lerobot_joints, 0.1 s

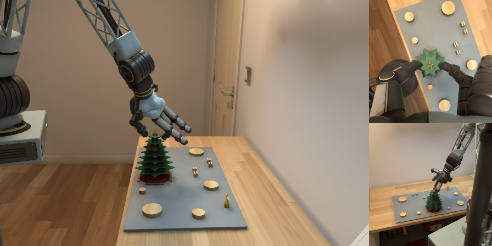R joints 40 14 19 136 45 29 -21, 541 -70 187, 29 34 -90, 76 -65 0, 53, tips 0 -39 176, 30 121 160, 0 37 178, -30 124 157. Torso joints 553. Camera 265 -1040 529, 36 89 -29, 93 -37 3
{"j1.pos": 39.8, "j2.pos": 14.1, "j3.pos": 19.3, "j4.pos": 135.7, "j5.pos": 44.9, "j6.pos": 29.3, "j7.pos": -20.5, "grip.pos": 35, "thumb_x.pos": 0.0, "thumb_y.pos": -39.1, "thumb_z.pos": 175.6, "index_x.pos": 30.3, "index_y.pos": 121.2, "index_z.pos": 160.1, "middle_x.pos": 0.0, "middle_y.pos": 36.7, "middle_z.pos": 177.8, "ring_x.pos": -30.3, "ring_y.pos": 124.5, "ring_z.pos": 157.2, "t1.pos": 552.9}

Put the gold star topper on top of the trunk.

{"j1.pos": 39.1, "j2.pos": 12.4, "j3.pos": 17.3, "j4.pos": 133.6, "j5.pos": 39.8, "j6.pos": 33.3, "j7.pos": -16.6, "grip.pos": 35, "thumb_x.pos": 0.0, "thumb_y.pos": -38.8, "thumb_z.pos": 175.6, "index_x.pos": 30.3, "index_y.pos": 125.6, "index_z.pos": 155.8, "middle_x.pos": 0.0, "middle_y.pos": 36.6, "middle_z.pos": 177.8, "ring_x.pos": -30.3, "ring_y.pos": 123.6, "ring_z.pos": 157.3, "t1.pos": 552.9}
